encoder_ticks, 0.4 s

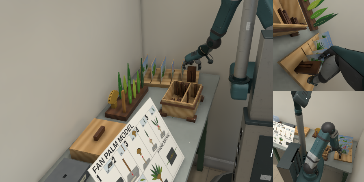R joints -59 28 135 -26 -39, 308 400 114, 43 -1 -90, 1 100 -1, 47, tips 15 4 125, 16 89 126, 6 43 74. Torso joints 688. Base. Camera -1212 320 833, 83 23 -50, 24 -97 -5
1373,2362,3579,1756,1609,47,15,4,125,16,89,126,6,43,74,688,0,0,2048

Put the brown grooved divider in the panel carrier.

1372,2370,3579,1742,1610,44,15,8,125,16,86,126,6,43,74,688,0,0,2048
